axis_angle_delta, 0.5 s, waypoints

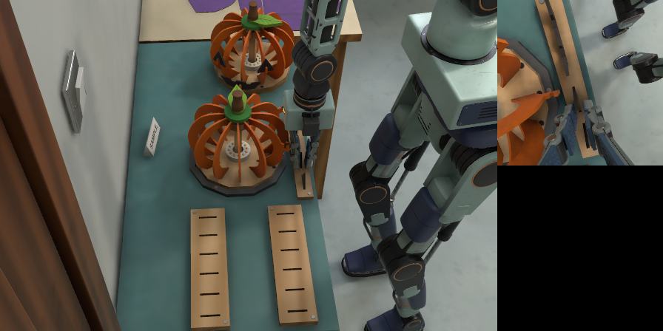R 350 54 836, 0 -1 -100, -99 13 0, 14. Base. Camera 641 892 1848, -13 -63 -76, -98 19 1

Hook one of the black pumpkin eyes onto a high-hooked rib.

position: 0.0 0.0 -0.2; rotation: 0.10 -0.97 -0.23 0.2; gripper: 0.0
base: 0.0 0.0 0.0
